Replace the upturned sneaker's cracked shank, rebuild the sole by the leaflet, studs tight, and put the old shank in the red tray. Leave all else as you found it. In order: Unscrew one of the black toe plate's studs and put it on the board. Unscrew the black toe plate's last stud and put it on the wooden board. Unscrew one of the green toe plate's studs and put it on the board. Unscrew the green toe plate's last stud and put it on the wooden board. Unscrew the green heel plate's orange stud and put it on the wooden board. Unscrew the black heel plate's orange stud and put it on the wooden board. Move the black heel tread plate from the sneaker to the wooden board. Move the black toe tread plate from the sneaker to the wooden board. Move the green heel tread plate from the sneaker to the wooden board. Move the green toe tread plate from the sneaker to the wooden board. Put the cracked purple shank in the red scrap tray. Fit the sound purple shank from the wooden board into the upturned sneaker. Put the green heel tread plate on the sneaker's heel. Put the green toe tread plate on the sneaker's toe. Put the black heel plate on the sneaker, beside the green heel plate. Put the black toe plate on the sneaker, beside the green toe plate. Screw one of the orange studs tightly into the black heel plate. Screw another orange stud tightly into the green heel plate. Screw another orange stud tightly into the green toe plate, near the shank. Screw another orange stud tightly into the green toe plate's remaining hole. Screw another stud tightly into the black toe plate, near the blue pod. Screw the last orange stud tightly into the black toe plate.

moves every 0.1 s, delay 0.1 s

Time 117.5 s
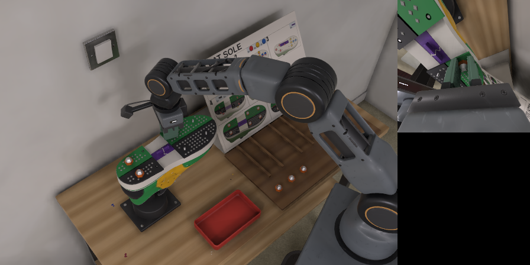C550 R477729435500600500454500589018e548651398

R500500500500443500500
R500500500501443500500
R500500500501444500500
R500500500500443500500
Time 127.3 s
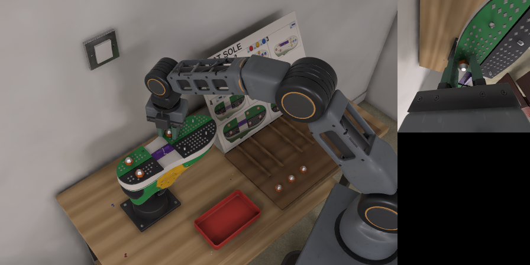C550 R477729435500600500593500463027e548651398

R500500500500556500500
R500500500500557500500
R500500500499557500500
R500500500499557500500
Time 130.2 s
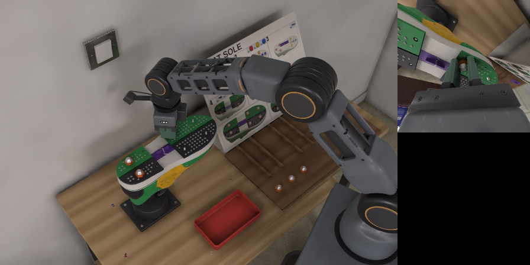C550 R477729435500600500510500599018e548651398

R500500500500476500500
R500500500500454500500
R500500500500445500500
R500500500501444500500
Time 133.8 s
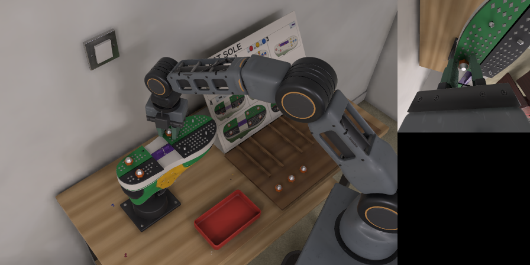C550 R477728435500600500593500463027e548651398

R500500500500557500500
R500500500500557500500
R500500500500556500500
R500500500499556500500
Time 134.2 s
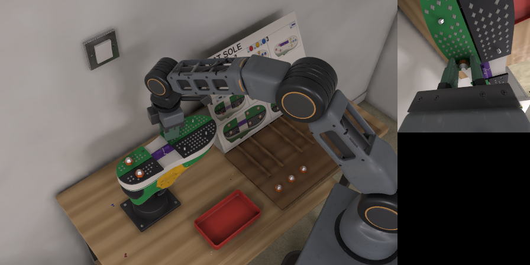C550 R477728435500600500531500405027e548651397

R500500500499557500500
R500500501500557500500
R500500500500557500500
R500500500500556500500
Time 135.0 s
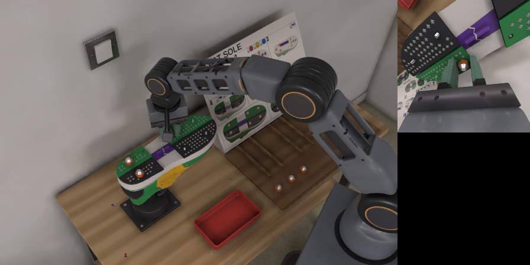C550 R477728435500600500401500486027e548651397

R500500500500556500500
R500500500500557501500
R500500500500557501500
R500499500500556500500
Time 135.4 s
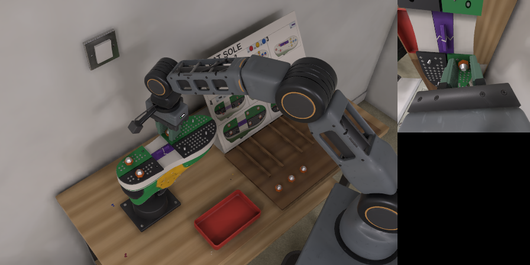C550 R477729435500600500426500567027e548651397

R500500500500557500500
R500500500500552500473
R500500500500532500500
R500500500500511500500
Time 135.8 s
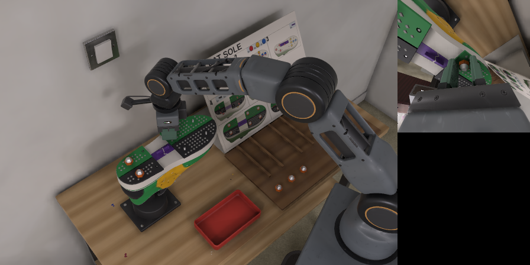C550 R477728435500600500500500600027e548651397

hold
hold
hold
R500500500500496500500
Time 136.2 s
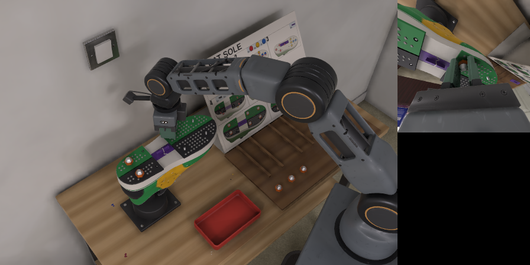C550 R477728435500600501510499599018e548651397

R500500500500476500500
R500499500500454500500
R500499500500445500500
R500499500500444500500
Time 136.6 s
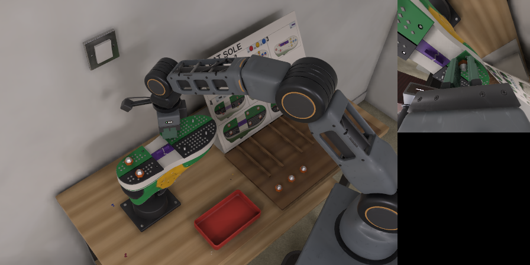C550 R477728435500600500474500597018e548651397

R500499500500443500500
R500499500500443500500
R500499500500443500500
R500499500500444500500
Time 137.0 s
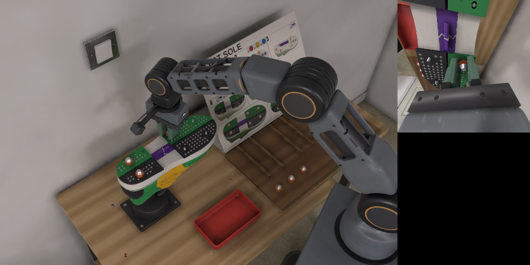C550 R477728435500600500409500542018e548651397

R500499500500444500500
R500498500500443500500
R500498500500443500500
R500498500500443500500
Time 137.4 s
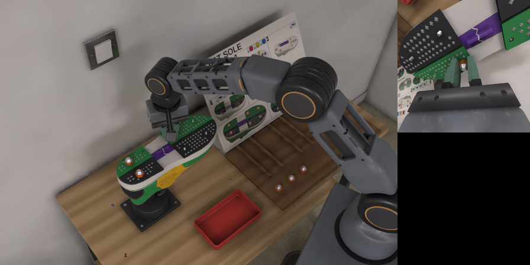C550 R477728435500600500409500458018e548651398

R500498500500443500500
R500498500500444501500
R500498500500443501500
R500498500500443500500
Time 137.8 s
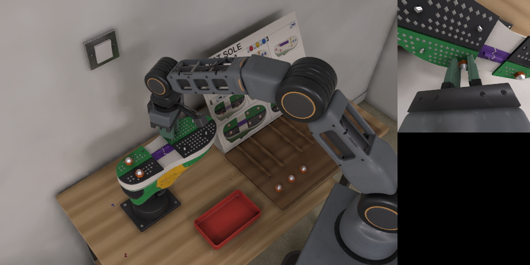C550 R477728435500600500474500403018e548651398

R500498500500444500500
R500498500500444501500
R500497500500443500500
R500497500501443500500
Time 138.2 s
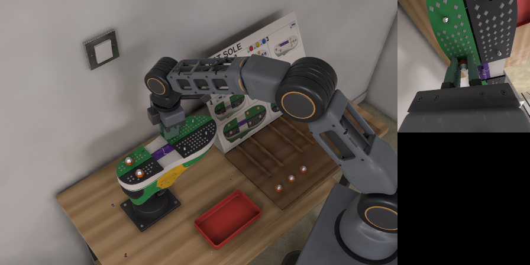C550 R477728435500600499557499418018e548651398

R500497500500443501500
R500497500500444500500
R500497500501444500500
R500500500500447500500
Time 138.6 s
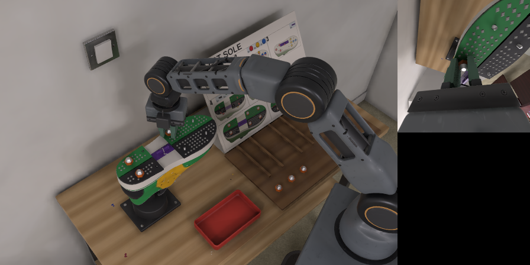C550 R477728435500600500600499491018e548651398

R500501500500467500500
R501501500500489500500
hold
R500500500
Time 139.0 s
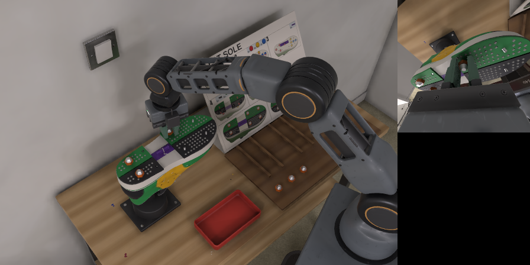C550 R477727435500600500591500541018e548651397

R500498500500501500500
R502488500500504500500
R507479501500507500500
R525481503500511500500
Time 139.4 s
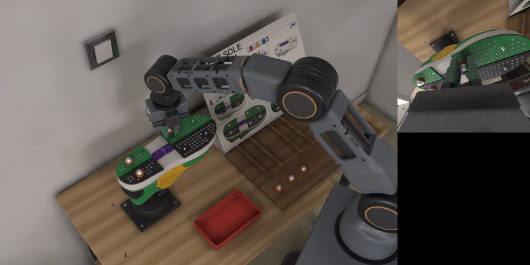C550 R477725435500600500592500539018e549650397

R544488506500515500500
R557493508500517500500
R562498508499517500500
R564503508499517499500
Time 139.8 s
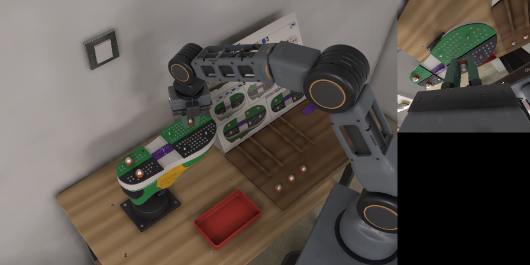C550 R494719437500600500598500519018e562640394

R564507509500517499500
R562512509500518499500
R561518508500518499500
R558525508500518499500
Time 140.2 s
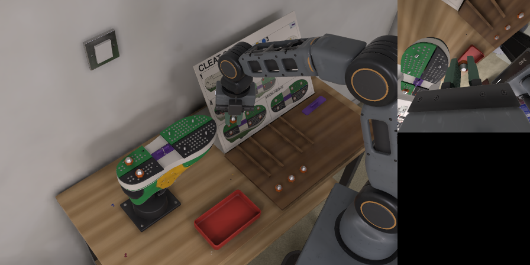C550 R522722440500600500600500492018e578632390

R556531508500517499500
R553537508500517499500
R550540508501517500500
R548543507501517500500
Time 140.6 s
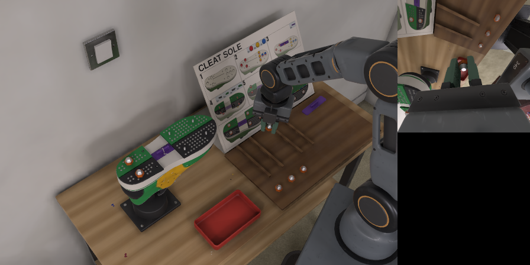C550 R547735443500600499594500465018e585631390

R548544507500517499500
R548545507500517499500
R546545507501516499500
R544544506501516499500
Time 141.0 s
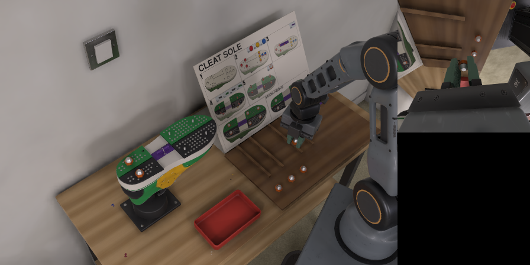C550 R568754446499600499582500442018e586634401

R539542506500515499500
R525538504500512500500
R511532502501509500500
R504522501501506499500
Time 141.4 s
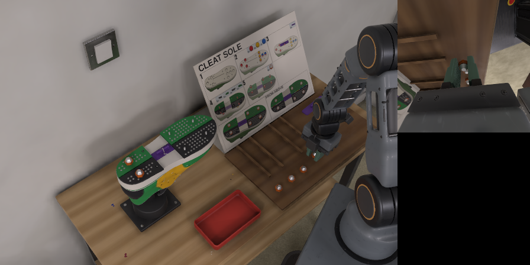C550 R584773448499600499567500426018e590643418

R501512501
hold
hold
R500501500
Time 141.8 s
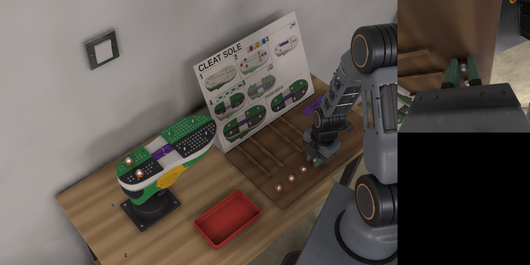C550 R585779448500600500563500422018e589647423

hold
R500501500500500500512
hold
hold
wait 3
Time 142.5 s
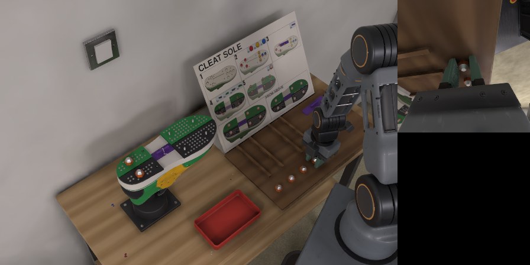C550 R585779448500600500563500422028e589647423

hold
hold
R499487500500507500500
R496474498500516500500
R486465492500525500500
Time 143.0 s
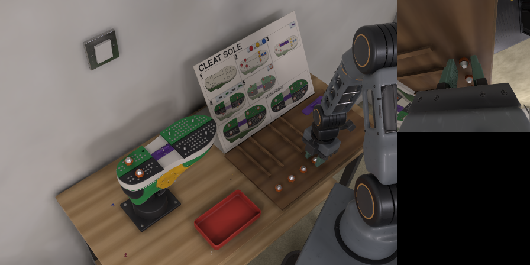C550 R585775448500600500557500418030e590646421

R474460487500532501500
R463457482499536501500
R457456478499539500500
R455456477499540500500
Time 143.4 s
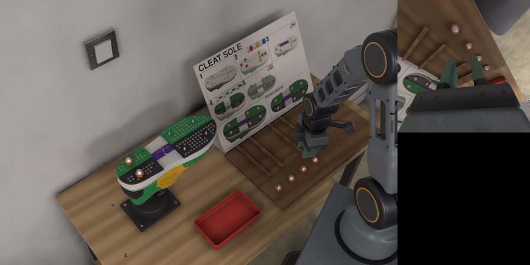C550 R572757442500600500510500401030e588635404

R455456478499540501500
R455456478499540501500
R453457478499541501500
R449461479499542501500
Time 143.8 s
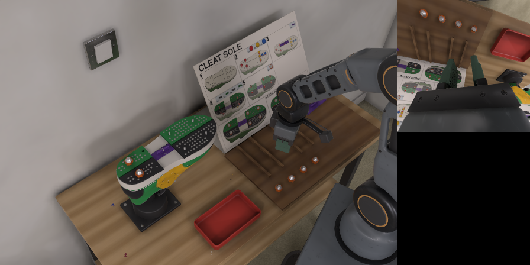C550 R552737432500600500450501413030e589629385

R446466480499542501500
R443473482499542501500
R439478483499543500500
R436485485499543500500
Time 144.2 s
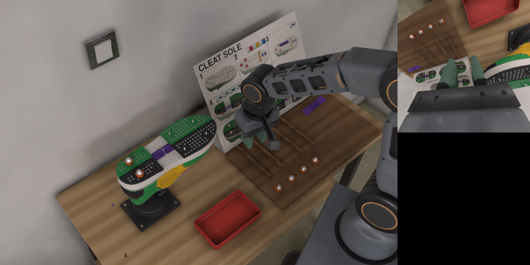C550 R528723424500600501408500461030e587628380

R434490487499542501500
R434495488499541501500
R433499489500540501503
R433501489500540501500
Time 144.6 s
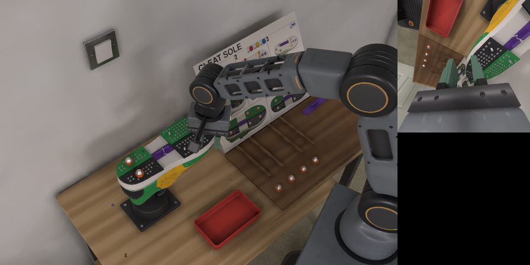C550 R499719419501600500403501524030e572633385

R433501489500540501500
R433501490500540501500
R434502490499540501503
R440507491499539501500
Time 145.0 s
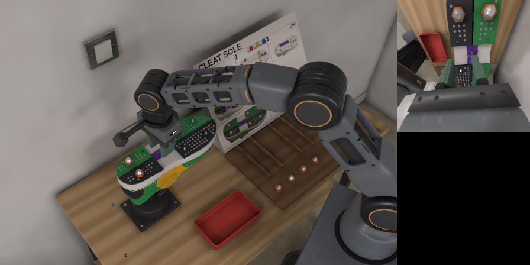C550 R470719415501600500434500575033e551645388

R450514493500537501500
R470521495500530501500
R489525498500520501467
R497516500500510501500
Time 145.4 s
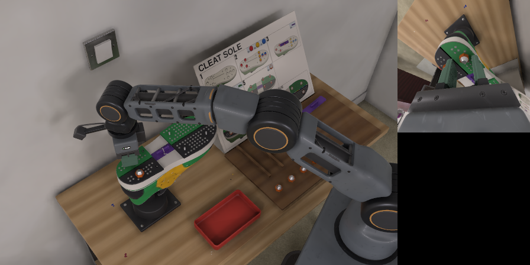C550 R453726412500600500479500598028e534664389

R499506501
hold
R499502500500500500500
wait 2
R499502500500477500500
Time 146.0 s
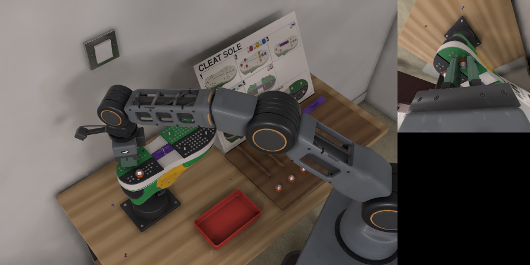C550 R453728412500600500484500599018e533665390

R499502500500454500500
R499502500500446500500
R499502499500445500500
R499502499500445500500
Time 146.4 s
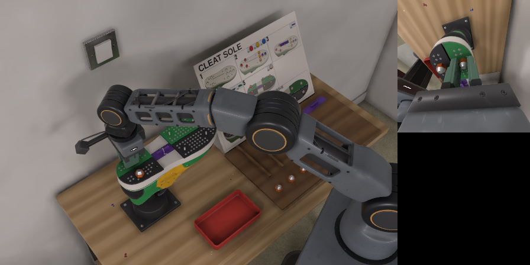C550 R453728412500600500435500576018e533665390

R500502499500445500500
R500502499500445500500
R500502499500445500500
R500502499500446500500
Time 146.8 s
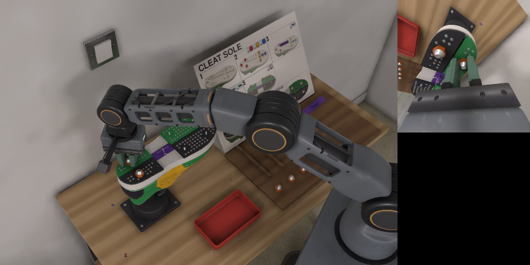C550 R452728412500600500400500503018e533665390

R500502499500446500500
R501502499500445500500
R501502499500445500500
R501502499500445500500
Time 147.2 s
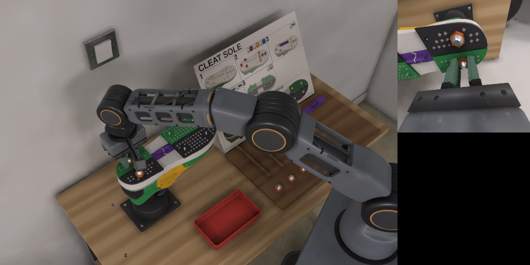C550 R452728412500600500430500429018e533665390

R501502499500445500500
R501502499500446500500
R501502500501445499500
R501502500501445499500
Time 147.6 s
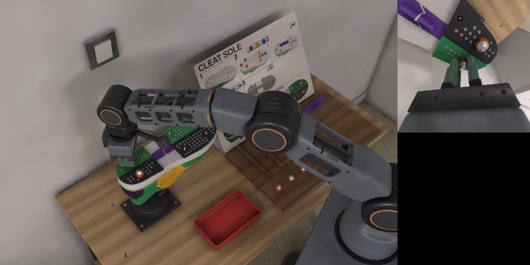C550 R452728412499600500505500400018e533665390

R501502500501445500500
R501502500500446500500
R501502500500446500500
R501502500501445500500
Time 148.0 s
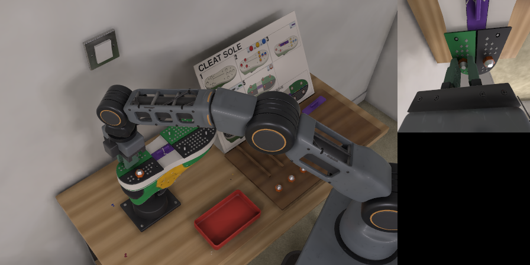C550 R452728412500600500577500436018e533666390

R501502501501445500500
R501502501501446500500
R500502501500450500510
R500502501500468500509
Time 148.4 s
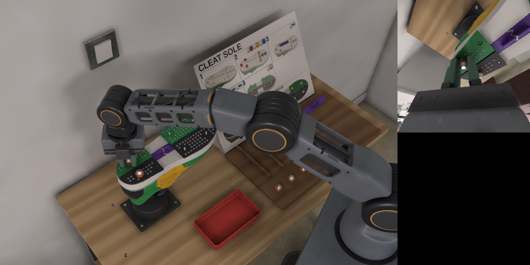C550 R452728412500600500599500513018e533665389

hold
R500502501500498500500
hold
hold
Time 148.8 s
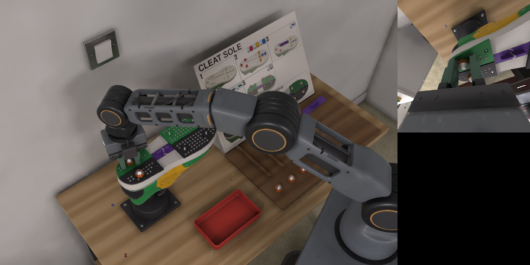C550 R452729412500600500591500541027e533666390

R500500500501504500500
R500500500500524500500
R500500500500545500500
R500500500500555500500
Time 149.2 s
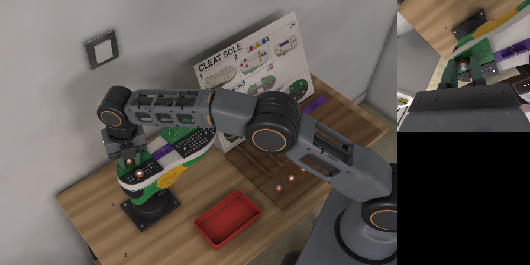C550 R452729412500600500597500525027e533665390

R500500500500557500500
R500500500500557500500
R500500500500556500500
R500500500499556500500
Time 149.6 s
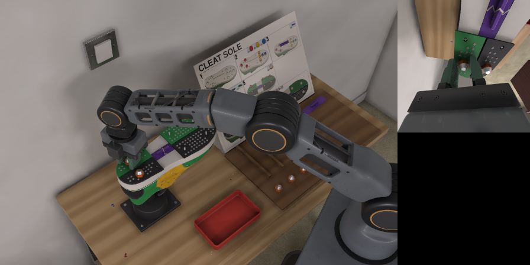C550 R452729412500600500583500444027e533665389

R500500500499557500500
R500500500500557500500
R500500500500557500500
R500500500500557500500
